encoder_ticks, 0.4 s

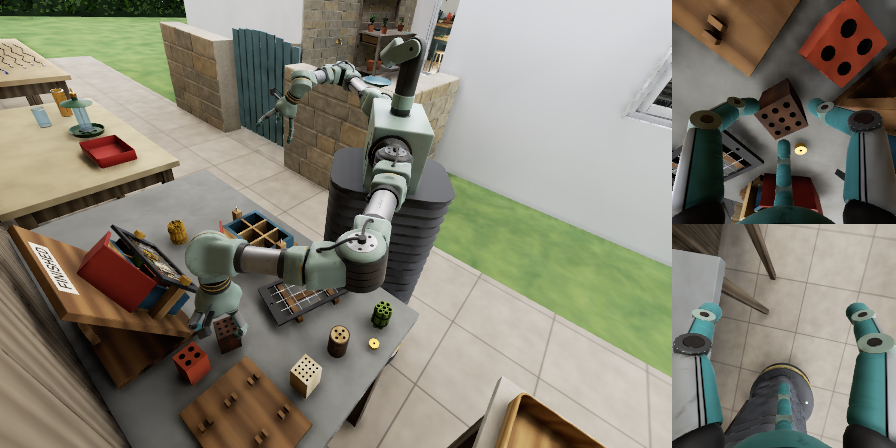R joints 107 63 -100 126 -139 99 -2, 493 -316 198, 46 -10 -88, -73 -60 -31, 142, tips 0 -82 147, 71 41 147, -71 41 147. L joints 88 82 -95 88 -121 100 9, 401 580 80, 1 0 -100, 82 57 0, 64, tips 0 39 147, 35 -20 147, -35 -20 147. Torso joints 350. Base. Camera 179 963 738, -1 -78 -63, -99 -8 11
3263,2762,912,3486,470,3177,2029,142,0,-82,147,71,41,147,-71,41,147,3053,2986,970,3045,675,3184,2156,64,0,39,147,35,-20,147,-35,-20,147,350,0,0,2048

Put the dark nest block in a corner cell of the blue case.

3263,2762,912,3485,470,3177,2029,142,0,-82,147,71,41,147,-71,41,147,3040,2982,964,3039,685,3162,2164,49,0,30,147,32,-18,147,-26,-16,147,350,0,0,2048
